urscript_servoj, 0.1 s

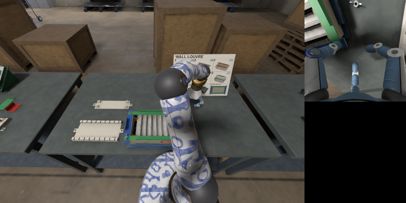R joints -33 41 -64 102 41 64 2, 507 -94 957, 0 1 -100, 68 -73 -1, 63, tips 0 -46 147, 31 18 139, -31 18 139. Torso joints 522. Base. Head 0 49. Camera 19 151 1543, 66 0 -75, 0 -100 0
servoj([-0.5744, 0.7162, -1.1101, 1.7725, 0.7175, 1.1242, 0.0402])
rq_move(142)
set_thumb([0.000, -0.046, 0.147])
set_index([0.031, 0.018, 0.139])
set_middle([-0.031, 0.018, 0.139])
set_torso([0.522])
set_base([0.000, 0.000, 0.0000])
set_head([0.0019, 0.8507])

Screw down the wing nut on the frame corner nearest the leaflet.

servoj([-0.6413, 0.7627, -1.1465, 1.7389, 0.7585, 1.1693, 0.3192])
rq_move(163)
set_thumb([0.000, -0.047, 0.146])
set_index([0.022, 0.013, 0.132])
set_middle([-0.022, 0.013, 0.132])
set_base([0.000, 0.000, 0.0001])
